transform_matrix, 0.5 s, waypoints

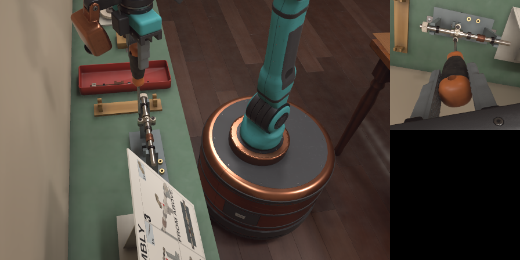R 629 211 1182, 0 0 -100, -25 97 0, 31. Camera 783 827 1684, -29 -59 -75, -93 36 8
matrix: -0.968 -0.249 0.000 0.629 -0.249 0.968 0.002 0.211 0.000 0.002 -1.000 1.182; gripper: 0.031

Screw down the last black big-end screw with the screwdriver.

matrix: -0.113 -0.994 0.001 0.631 -0.994 0.113 -0.001 0.208 0.001 -0.001 -1.000 1.182; gripper: 0.000
